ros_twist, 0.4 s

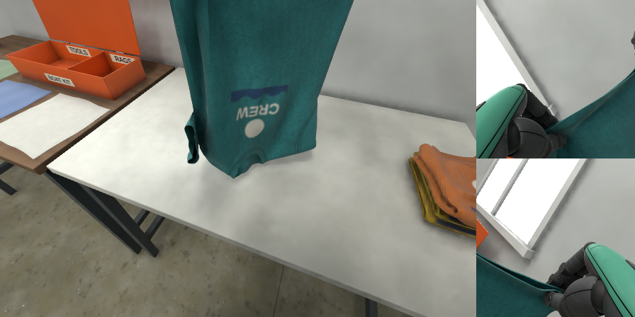R 574 -224 424, 58 37 -73, 69 26 68, 0, tips 16 39 125, 22 53 126, 4 48 126, -13 47 121, -27 49 110. L 500 16 424, 60 -30 -74, -72 18 -67, 0, tips 13 -41 125, 17 -53 126, 3 -49 126, -13 -47 122, -28 -49 109. Base. Head -4 36. Camera 175 -6 423, 67 -6 -74, -7 -100 1

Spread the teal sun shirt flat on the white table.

right_twist: {linear: {x: 0.095, y: 0.028, z: -0.088}, angular: {x: -0.02, y: 0.05, z: 0.00}}
right_gripper: {position: 0.000}
right_thumb: {thumb_x: 0.000, thumb_y: 0.000, thumb_z: 0.000}
right_index: {index_x: 0.000, index_y: 0.000, index_z: 0.000}
right_middle: {middle_x: 0.000, middle_y: 0.000, middle_z: 0.000}
right_ring: {ring_x: 0.000, ring_y: 0.000, ring_z: 0.000}
right_little: {little_x: 0.000, little_y: 0.000, little_z: 0.000}
left_twist: {linear: {x: 0.095, y: 0.029, z: -0.087}, angular: {x: 0.02, y: 0.08, z: 0.13}}
left_gripper: {position: 0.000}
left_thumb: {thumb_x: 0.000, thumb_y: 0.000, thumb_z: 0.000}
left_index: {index_x: 0.000, index_y: 0.000, index_z: 0.000}
left_middle: {middle_x: 0.000, middle_y: 0.000, middle_z: 0.000}
left_ring: {ring_x: 0.000, ring_y: 0.000, ring_z: 0.000}
left_little: {little_x: 0.000, little_y: 0.000, little_z: 0.000}
cmd_vel: {linear: {x: 0.000, y: 0.000}, angular: {z: 0.000}}
head: {pan: 0.00, tilt: 0.00}
